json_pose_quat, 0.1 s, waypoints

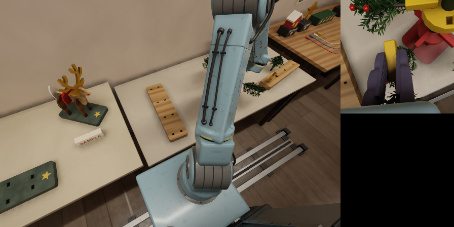R 417 -384 307, 67 -22 -71, -31 -95 1, 13. Base. Camera 2 153 811, 49 -25 -83, -46 -89 0
{"arm": {"position": [0.417, -0.384, 0.307], "rotation": [0.062, 0.913, -0.144, 0.377], "gripper": 0.013}, "base": [0.000, 0.000, 0.000]}

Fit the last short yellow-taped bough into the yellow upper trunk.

{"arm": {"position": [0.410, -0.466, 0.309], "rotation": [0.085, 0.916, -0.216, 0.327], "gripper": 0.000}}
